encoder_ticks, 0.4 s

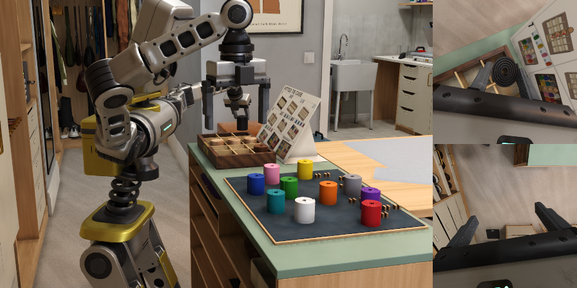R joints 162 51 -138 72 -57 116 -115, 378 -413 391, 0 0 -100, 81 59 0, 110. L joints 88 99 -78 46 -110 66 25, 209 872 144, 14 54 -83, 97 -24 1, 49. Torso joints 425. Base. Camera 532 -1431 602, -18 95 -24, 98 19 -1
3894,2625,476,2869,1404,3365,736,110,3051,3170,1158,2570,795,2802,2332,49,425,0,0,2048

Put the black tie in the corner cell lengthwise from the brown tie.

3894,2624,476,2869,1404,3365,735,110,3042,3144,1135,2493,830,2763,2292,47,425,0,0,2048
